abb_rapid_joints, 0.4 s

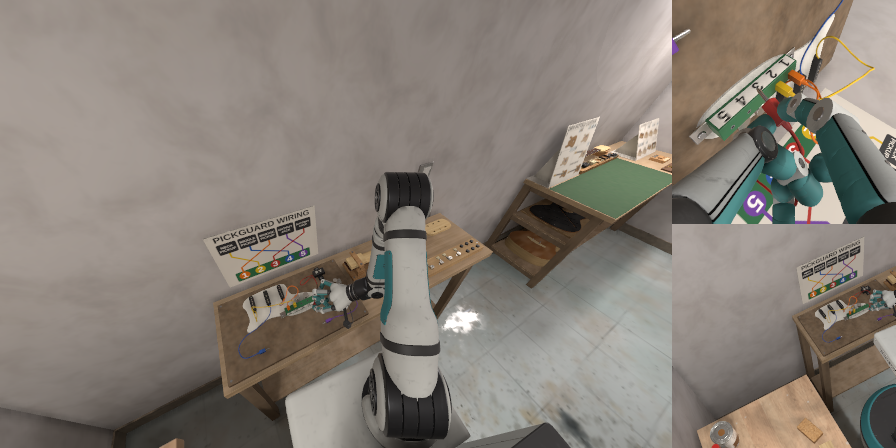R joints 24 44 133 88 57 -143, 451 59 942, 34 77 -54, 69 19 70, 38, tips 0 28 100, 8 -6 147, 16 21 108, -16 22 108, -14 -4 149. Torso joints 788. Base. Camera 20 154 1742, 69 -28 -67, -38 -93 0
MoveAbsJ [23.9,44.4,132.9,88.2,57.4,-143.1], vmax, fine, tool0;
g_MoveTo 38.4;
Set_thumb [0.0,28.1,100.4];
Set_index [8.3,-5.9,147.4];
Set_middle [15.7,21.5,107.9];
Set_ring [-16.0,21.5,107.8];
Set_little [-13.6,-4.4,148.7];
Set_torso [788.1];
Set_base [0.0,0.0,0.0];

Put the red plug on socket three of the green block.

MoveAbsJ [19.4,48.7,127.9,90.5,60.4,-163.6], vmax, fine, tool0;
g_MoveTo 38.0;
Set_index [-5.9,-4.5,139.4];
Set_middle [15.7,21.5,108.1];
Set_ring [-16.0,21.6,107.9];
Set_little [2.7,-2.2,139.8];
Set_base [-0.1,0.1,0.0];
